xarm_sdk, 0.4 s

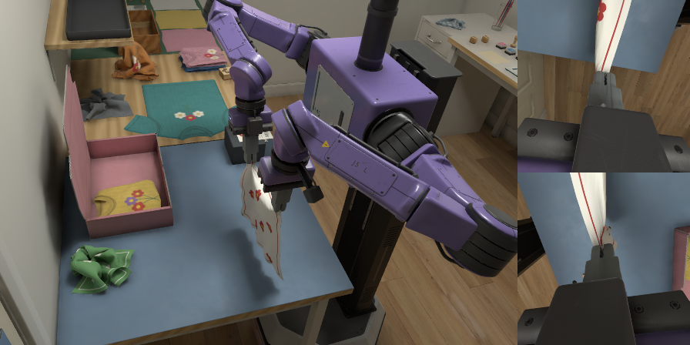R 349 44 244, 0 20 -98, 100 -2 0, 3. L 355 250 284, -1 -15 -99, -100 2 1, 1. Base. Camera 631 825 896, -28 -71 -64, -95 31 7
right.set_servo_cartesian([349.5, 44.1, 244.4, 180.0, -11.6, 88.8])
right.set_gripper_position(24)
left.set_servo_cartesian([354.8, 249.8, 284.4, 179.5, -8.7, -91.2])
left.set_gripper_position(13)
base.move(0.0, 0.0, 0.0)

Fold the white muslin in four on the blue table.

right.set_servo_cartesian([349.5, 44.0, 244.4, 180.0, -11.6, 88.8])
right.set_gripper_position(39)
left.set_servo_cartesian([354.8, 249.7, 284.4, 179.6, -8.7, -91.2])
left.set_gripper_position(39)
